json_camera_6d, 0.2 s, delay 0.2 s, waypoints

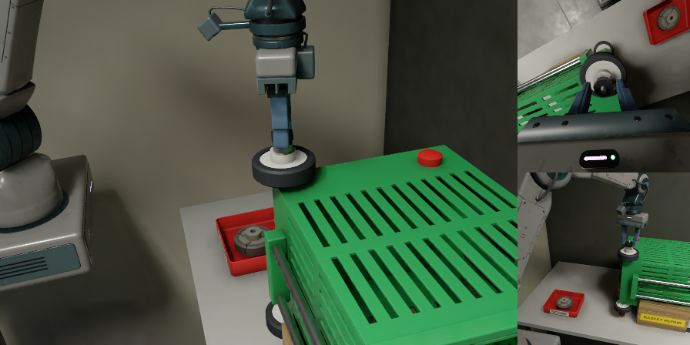R 33 -56 692, 7 88 47, 11 -48 87, 40. Base. Camera 691, -7 -88 -47
{"arm": {"position": [0.033, -0.056, 0.692], "rotation": [-0.992, 0.008, 0.128, 0.109, -0.475, 0.873], "gripper": 0.040}, "base": [0.000, 0.000, 0.000]}

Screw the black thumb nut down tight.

{"arm": {"position": [0.033, -0.056, 0.692], "rotation": [-0.910, 0.247, -0.334, -0.410, -0.403, 0.819], "gripper": 0.040}, "base": [0.000, 0.000, 0.000]}
